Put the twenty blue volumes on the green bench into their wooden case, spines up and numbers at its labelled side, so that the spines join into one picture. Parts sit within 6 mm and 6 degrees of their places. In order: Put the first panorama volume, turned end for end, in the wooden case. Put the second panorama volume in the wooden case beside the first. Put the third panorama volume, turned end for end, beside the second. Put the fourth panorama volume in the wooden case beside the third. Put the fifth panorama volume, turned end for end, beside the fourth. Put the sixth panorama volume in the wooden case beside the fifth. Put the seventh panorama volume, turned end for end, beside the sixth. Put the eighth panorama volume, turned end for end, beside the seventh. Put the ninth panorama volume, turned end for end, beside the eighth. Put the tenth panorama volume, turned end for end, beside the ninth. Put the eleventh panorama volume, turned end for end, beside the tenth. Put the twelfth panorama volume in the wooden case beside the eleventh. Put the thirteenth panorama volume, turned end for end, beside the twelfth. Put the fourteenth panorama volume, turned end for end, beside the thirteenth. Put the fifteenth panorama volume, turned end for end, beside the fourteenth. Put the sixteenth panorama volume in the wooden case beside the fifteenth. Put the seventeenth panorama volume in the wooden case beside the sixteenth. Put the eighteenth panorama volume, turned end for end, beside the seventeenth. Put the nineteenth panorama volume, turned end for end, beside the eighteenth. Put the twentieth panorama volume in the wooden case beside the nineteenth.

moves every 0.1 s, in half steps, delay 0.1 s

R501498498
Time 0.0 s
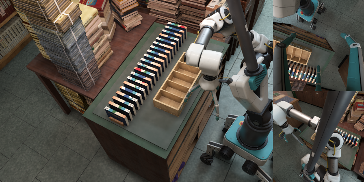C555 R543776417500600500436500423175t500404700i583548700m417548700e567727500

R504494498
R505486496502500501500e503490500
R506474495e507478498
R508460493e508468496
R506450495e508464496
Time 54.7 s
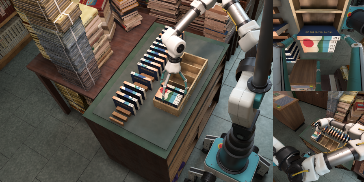C555 R500818463482593469550482415154t500412700i577544700m436537703e575717540

R501510496
R501502496503500500500
hold
hold
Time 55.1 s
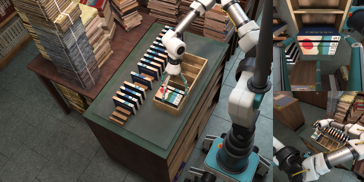C555 R500819463482594470550482415154t500412700i577544700m436537703e574717540

hold
R501500498t500504501i495495502
Rt500501500i501500500
Rt500499500i501500500m499501500
Rt500498500i502500500m498501500
R500494497t500498500i502500500m497502500
R500486497t500497500i502501500m497502500
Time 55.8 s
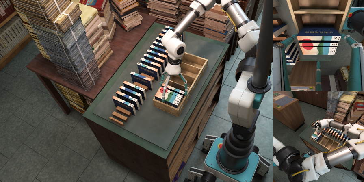C555 R500819463482594470550482415158t500410700i579546699m435537703e574717540

R497468498t500492499i506504499m486508499
R491454498t500487496i511506496m480511495
R470454503t500484492i514508492m478513490
R444464508i510505493m485509490
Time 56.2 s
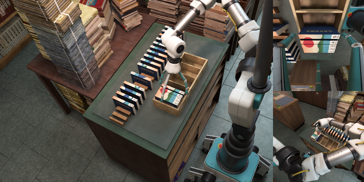C555 R499814463482594470550483415175t500398697i588551697m417547700e575715539

R408480515501500498500
R381492520504500498500m496502497
R363498524504500498500m498501499e412514461
R358500525506500499500e407522457
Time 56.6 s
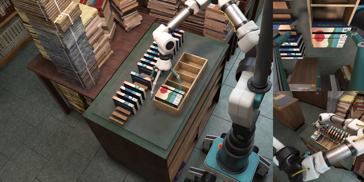C555 R483811467483594471550483415175t500390691i595555691m406554691e563717535

R355500525506502499500e408528450
R358500525506502499500e408534445
R370504522e412536443
R387508520504500501500
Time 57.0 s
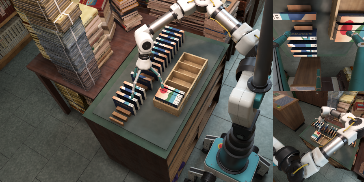C555 R457811472485595473549484414175t500390691i595555691m405555691e546722525

R419514514
R448520508
R478522503
R492516501
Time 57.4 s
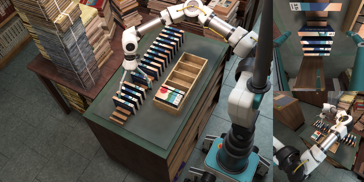C555 R443815475485596475549485414175t500390691i595555691m405555691e538727519

hold
R502502497
hold
hold
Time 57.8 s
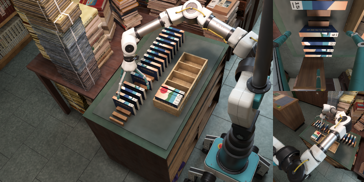C555 R443816475485596475549485414175t500390691i595555691m405555691e538728519

hold
R500508497t500504503i498499502m502499502
R500518497t500509506i493496506m507496506
R500528497t500513508i490494508m511494508
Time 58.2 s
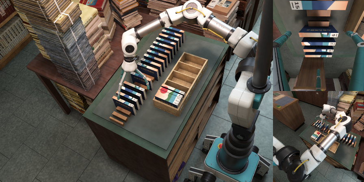C555 R443818475485596475549485414175t500394695i593554693m407554693e538729519

R501528498t500514505i488494506m512493506
R502520497t500514502i488493503m512493503
Rt500512500i489494501m510494501
Rt500511500i491495500m510494500
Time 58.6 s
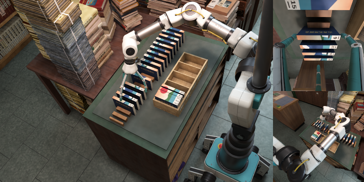C555 R443822475485596475549485414165t500412699i578545699m423544700e537731519

Rt500502501i498498501m501499501
Rt500504502i492493504m504498502
Rt500507503i487489505m508496503
R500490497t500508502i487490504
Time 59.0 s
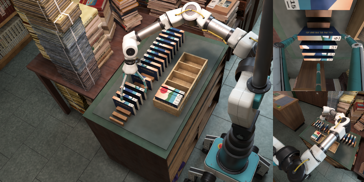C555 R443822475485596475549485414158t500413700i576546700m430541702e537731519

R500482497t500510502m506497501
R500456497i490489503
R501428498m501499500
R507396498t500508502
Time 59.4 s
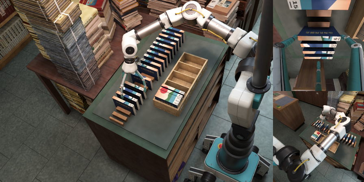C555 R443816475484595475549485414153t500414700i575547700m436537703e538728519

R516378495
R540376493
R568390489i491488502e555432524
R602418487e575438540
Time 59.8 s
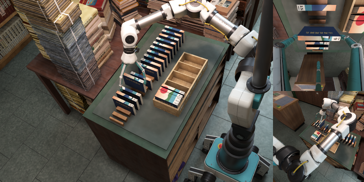C555 R448796474484595475549486414153t500414700i575546700m436537703e544716522

R626446486e591448549
R643472483e604468559
R649488483498500499500i491487503e606478555
R649494483e607486551
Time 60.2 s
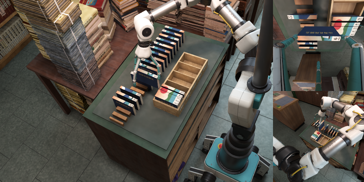C555 R472789472483595475549486414153t500414700i576546699m436537703e563708531

R647496481e605490544
R635498482e595496537
R615502484e583502530
R582508487e559506522
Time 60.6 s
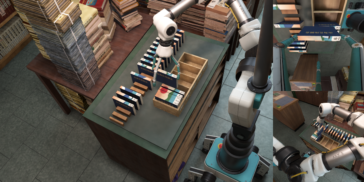C555 R496789469483595474549486414153t500413700i576546699m436537703e581706538

R553512490
R525512494500500497500
R509510494
hold
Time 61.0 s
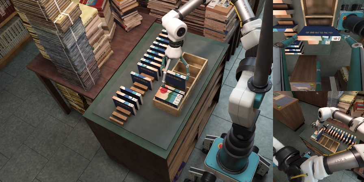C555 R503792468484595474549485414153t500413700i576546699m436537703e585707539

hold
hold
hold
R501502498500498500500
R504510498499498502500i491487503
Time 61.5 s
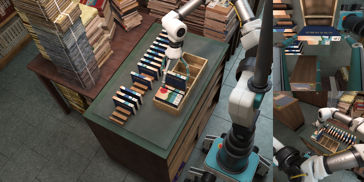C555 R503792468484595474549485414153t500413700i576546699m436537703e584708539

R504522498
R502534497
R498542496502500501500
R498548493
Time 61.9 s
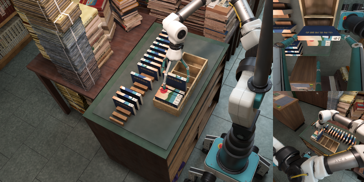C555 R503798468484595473550484415154t500413700i576545699m436537703e584710540

R499552494
R500556493499500502500
R499560494498500503500e494532511
R499560494496500502500e493534510
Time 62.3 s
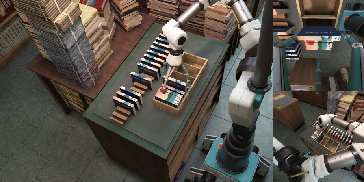C555 R503808467483595472550484415154t500413700i576545699m436537703e581715541

R501556496496500502500e497532510
R501550496496500502500e498530509
R500536497e500522507
R500522497502500501500e496512502
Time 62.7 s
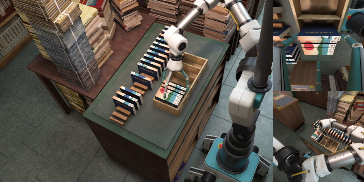C555 R503817467482594470550483415154t500413700i577545699m436537703e580719542

Re499506502
hold
hold
hold
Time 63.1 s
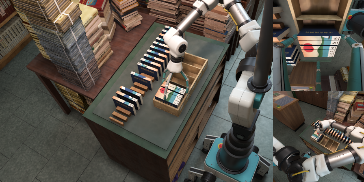C555 R503819467482594471550483415154t500413700i577545699m436537703e579720542

R500500497500500500500t499507501i493490503
R500502497t500502500i498497501
Rt500499500i501500500
Ri501500500m499501500
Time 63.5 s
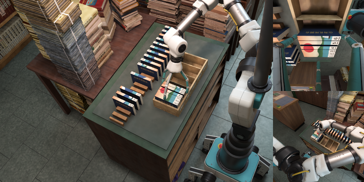C555 R502819467482594471550483415156t500412699i578546699m436537703e579720542

R502496497t500498500i501500500m498501500
R501486498t500498500i502501500m497502500
R498468499t500494500i504502500m492505500
R494454505t500489498i509504498m484509497
R480454520t500486495i512506495m480512493e514484498
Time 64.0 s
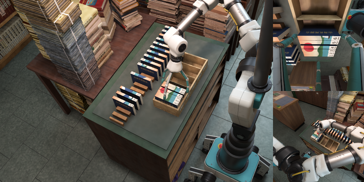C555 R502816467482594470550483415168t500406699i582548699m429541703e580719542

R464464538501500498500t500486492i512507492m480511490e507494500
R440480562i508504494e491508498
R420490582504500498500m493504495
R409498597504502498500
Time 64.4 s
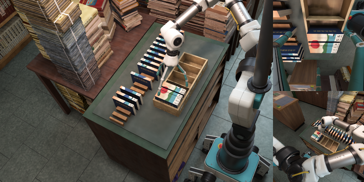C555 R495811475483594471550483415175t500391691i595555691m407554693e579718542

R403500602504502498500
R400500605504502498500
R400500605506500499500
R411502593506500499500
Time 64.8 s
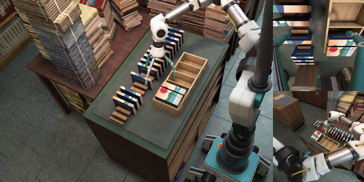C555 R478811494484595473549483415175t500390691i595555691m405555691e571723540

R425508579
R448516556
R466522535e474516491
R484522515e484514495
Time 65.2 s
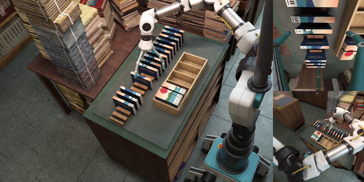C555 R465814508485595474550484415175t500390691i595555691m405555691e563727538

R494514505
R498506499
hold
hold
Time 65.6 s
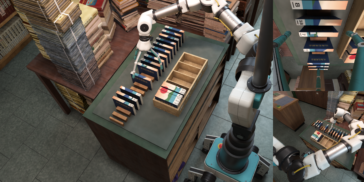C555 R464816510485595474549485414175t500390691i595555691m405555691e562728537

hold
R502508497t500505504i495498504m505497504
R502520497t500510507i490495507m510494507
R501528498t500512507i489494507m510494507
R501530498t500513505i489494505m510494505
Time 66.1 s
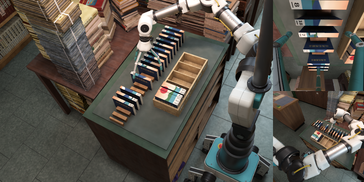C555 R464819510485595475549485414175t500398696i589551696m412551696e562730538

R500518497t500512502i491495502m510495502
R500508497t500511501i492495501m509495501
Rt500511500i490494500m510494500
Rt500501501i496498502m502499501
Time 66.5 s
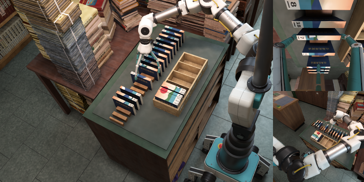C555 R464822510485595475549485414164t500412699i578546699m425544700e562731538

Rt500504502i491493504m505497502
R502494497t500506503i489490505m506496503
R502486497t500508502
R500474497t500510502i491491502m505497501
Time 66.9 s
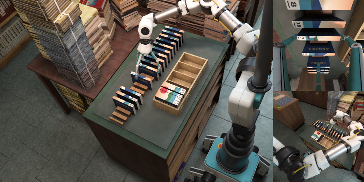C555 R464822510485595475549485414157t500412700i575545700m432539702e562731538

R500444497
R501414496t500508501i491489502
R506384492501494498500
R515372486501482498500
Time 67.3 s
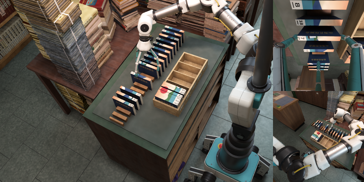C555 R464812510484595474549485414154t500413700i575546700m435537703e563725537

R531378476501460498500e509452492
R547400465500438500500e506464492
R564432456500414500500
R578458451500398500500i492488503
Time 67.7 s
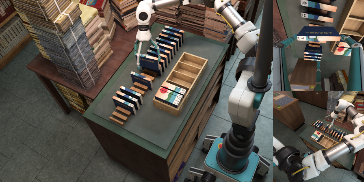C555 R470792505492596472570486430154t500413700i575546700m435537703e565718536

R583482453501388498500
R584492456501386498500
R583496460500384497500e489500494
R579496465500384497500e494494495
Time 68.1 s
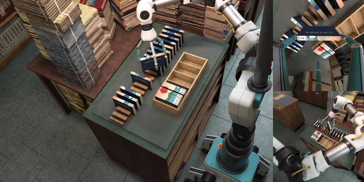C555 R486789497511596473598486490154t500413699i576545700m435537703e565718536

R577494471498384499500
R573496473500386500500
R568498476501386498500
R563498477501386498500e495490494
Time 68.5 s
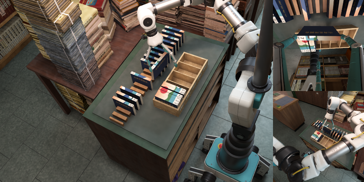C555 R500789494526596487581485557154t500413699i576545700m435537703e564717535

R557496478501384498500e501486496
R551496479500384497500e502486497
R549496479500386497500e503494500
R541496479500388497500e506494502
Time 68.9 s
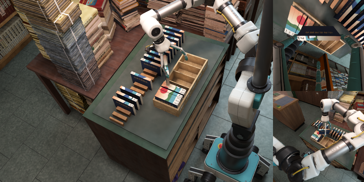C555 R510789492529595508524485596154t500413699i576545700m435537703e564714534

R535498477500396500500e507494500
R527500478500410500500t499509502i492488503e512492504
R519506482500434500500
R512510487500456500500
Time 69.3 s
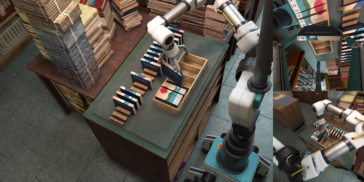C555 R515789490521595523469484594154t500413700i576545700m435537703e564713534

R506512492498478499500
R502510494
hold
hold
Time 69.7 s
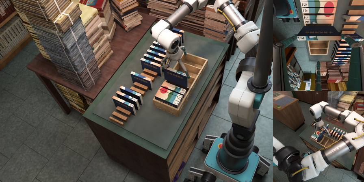C555 R516792488516595526451485586154t500413700i577545700m435537703e564714534

hold
R501504496502500501500
R500512497503500500500
R500524497
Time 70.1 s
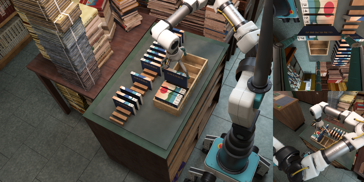C555 R516793488516595526451485586154t500413700i577545700m435537703e564714534

R500534497503500500500
R499542494
R499548494
R499552492
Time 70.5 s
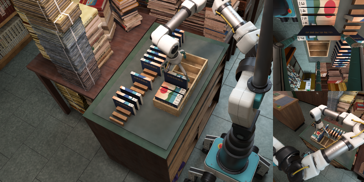C555 R516799488517595528451483586154t500413700i577545700m435537703e562717534

R499558494499500502500
R500562493496500502500
R499562494495500504500e501530508
R499558494495500504500e503532510
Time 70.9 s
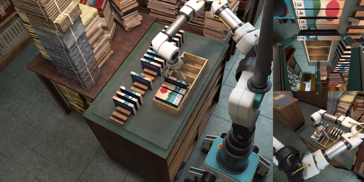C555 R516812487516595526451484586154t500413700i577545700m435537703e559724535

R501550496495500504500e506526509
R501538496
R500522497499500502500
hold
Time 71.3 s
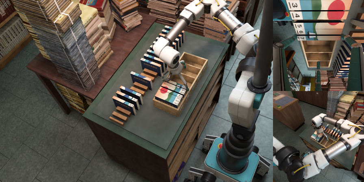C555 R516820487515596525451486586154t500413700i577545700m435537703e559727536

hold
hold
hold
R501500498501500498500t500504501i495495502
R500502497t500501500i500501500
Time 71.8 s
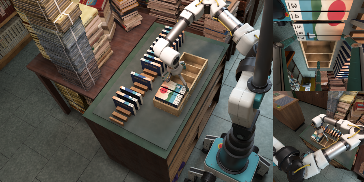C555 R516820487515596525451485586155t500413699i577545700m435537703e559728536

Rt500499500i501500500m499501500
R500500497t500498500i502500500m498501500
R501492498t500498500i502500500m497502500
R501480498t500497500i502501500m497502500
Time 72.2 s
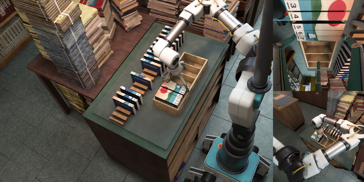C555 R516820487515596525451485586159t500411699i579546699m433538703e558728535

R499462502t500492500i506503499m488507499
R494450511t500488497i511506496m482510495
R482454534t500485493i514508492m479512491
R467466560t500488492m484509490
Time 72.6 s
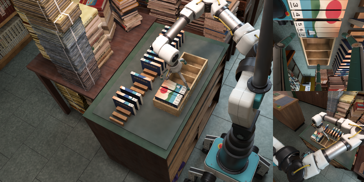C555 R514813489515596525451485586175t500397696i590552695m415549698e561725536

R449484590t500493495i505503496m490506493
R437492613
R429496630e523504513
R428498634
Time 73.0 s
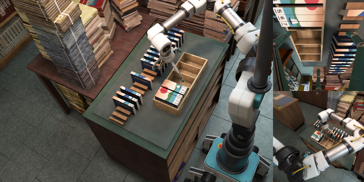C555 R504811508516596524451486586175t500390691i595555691m405555691e566725539

R427496636
R428498634
R432500622
R442504606
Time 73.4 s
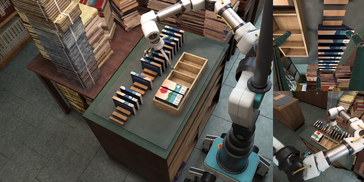C555 R492812532516596524451487586175t500390691i595555691m405555691e565727539

R456512577
R472522549
R486522522
R495516506
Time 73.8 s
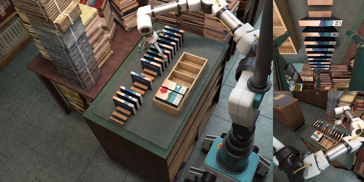C555 R485815544516596524451486586175t500390691i595555691m405555691e561730537

R498508499
hold
hold
hold
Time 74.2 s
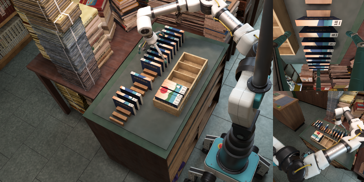C555 R485817544515596525451485586175t500390691i595555691m405555691e561731537

R502508497t500501502i496498503m502499502
R502518497t500507505i492495506m507496505
R502528497t500512508i489493508m510494508
R501528498t500513506i489493505m511494506
R501518498t500513503i488493502m511494503
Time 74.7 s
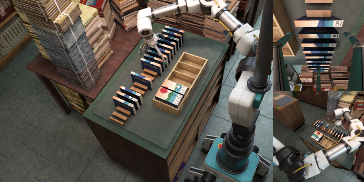C555 R485820544515596525451485586175t500400698i586550698m413550697e561733538

R501508498t500512501i490495501m511494501
Rt500512500i490494500m510494500
Rt500502501i497498501m501499501
Rt500504502i492493503m504497502
